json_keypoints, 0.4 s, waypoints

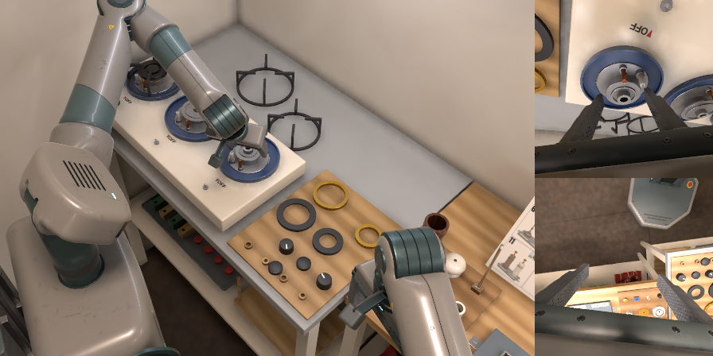R 432 -261 274, 0 0 -100, 0 100 0, 128. L 493 368 99, 34 36 -87, -72 69 0, 76. Base. Camera 108 -522 1135, 28 58 -77, 90 -44 0
{"right": {"points": [432.2, -261.4, 394.1, 431.9, -335.4, 274.1, 431.9, -187.4, 274.1]}, "left": {"points": [451.7, 325.2, 203.1, 458.2, 401.6, 99.0, 527.6, 335.3, 98.9]}, "base": [0.0, 0.0, 0.000]}

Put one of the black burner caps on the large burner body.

{"right": {"points": [431.5, -261.5, 394.3, 431.1, -335.4, 274.3, 431.1, -187.4, 274.4]}, "left": {"points": [456.6, 269.0, 255.7, 461.2, 338.8, 147.1, 522.4, 264.9, 144.6]}, "base": [-0.2, 0.1, 0.000]}
